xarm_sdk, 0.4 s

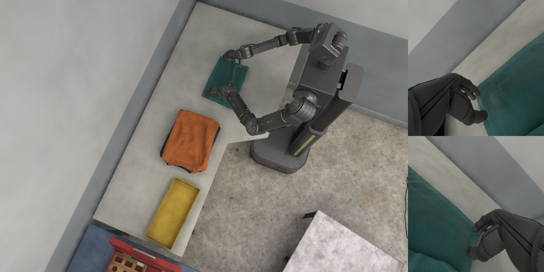R 555 -168 851, 5 0 -100, 100 -7 5, 31, tips 13 18 104, 18 61 105, 4 61 105, -11 61 102, -23 63 91. L 567 89 851, 5 -1 -100, -100 1 -5, 31, tips 13 -17 104, 18 -61 105, 3 -61 105, -10 -61 102, -23 -63 92. Base. Camera 258 885 2825, 13 -25 -96, -93 -37 -3
right.set_servo_cartesian([554.9, -167.6, 851.0, 176.9, -0.3, 86.0])
right.set_gripper_position(323)
right.move_thumb(12.7, 17.5, 104.2)
right.move_index(17.9, 60.7, 105.3)
right.move_middle(3.5, 60.6, 105.2)
right.move_ring(-10.6, 60.8, 102.3)
right.move_little(-22.9, 62.7, 91.3)
left.set_servo_cartesian([567.4, 88.9, 851.1, -177.3, -0.3, -90.8])
left.set_gripper_position(323)
left.move_thumb(13.0, -17.4, 104.4)
left.move_index(18.1, -60.7, 105.2)
left.move_middle(3.4, -60.6, 105.3)
left.move_ring(-10.2, -60.8, 102.2)
left.move_little(-23.0, -62.8, 91.8)
base.move(0.0, 0.0, 0.0)

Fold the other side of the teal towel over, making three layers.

right.set_servo_cartesian([560.6, -170.5, 866.9, 177.7, 0.1, 83.0])
right.set_gripper_position(321)
right.move_thumb(13.0, 16.9, 103.9)
right.move_index(17.9, 61.2, 104.7)
right.move_middle(2.9, 61.0, 105.1)
right.move_ring(-10.4, 60.7, 102.6)
right.move_little(-23.3, 62.3, 91.8)
left.set_servo_cartesian([573.5, 85.8, 866.9, -177.9, 0.0, -88.4])
left.set_gripper_position(327)
left.move_thumb(13.0, -17.5, 104.4)
left.move_index(18.1, -60.6, 105.2)
left.move_middle(3.7, -60.8, 105.0)
left.move_ring(-10.1, -60.7, 102.4)
left.move_little(-23.5, -62.3, 91.4)
